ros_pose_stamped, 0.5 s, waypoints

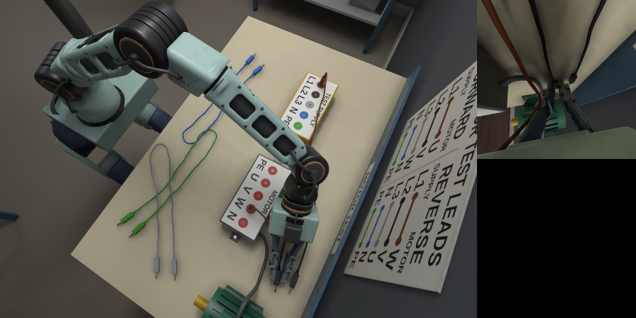R 705 -143 25, 22 -71 -67, 96 29 0, 11. Base. Camera 631 -142 700, -21 28 -94, 86 50 -5
pose: {position: {x: 0.7051, y: -0.1432, z: 0.0252}, orientation: {x: 0.542, y: 0.734, z: -0.243, w: 0.329}}
gripper: {position: 0.0108}
base: {forward: 0.0000, left: 0.0000, turn_left: 0.000}

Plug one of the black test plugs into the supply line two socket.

pose: {position: {x: 0.6987, y: -0.1122, z: 0.0952}, orientation: {x: 0.597, y: 0.695, z: -0.179, w: 0.358}}
gripper: {position: 0.0000}
base: {forward: 0.0003, left: -0.0003, turn_left: -0.001}
